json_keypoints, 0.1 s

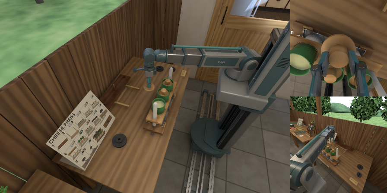R 615 272 272, 0 -1 -100, 39 -92 1, 39. Base. Camera 339 1064 1030, 25 -64 -73, -94 -35 -1
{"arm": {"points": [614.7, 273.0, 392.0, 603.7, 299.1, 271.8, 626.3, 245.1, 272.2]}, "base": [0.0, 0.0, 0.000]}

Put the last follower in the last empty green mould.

{"arm": {"points": [567.4, 316.8, 397.0, 562.9, 326.6, 277.0, 571.8, 308.2, 277.0]}}
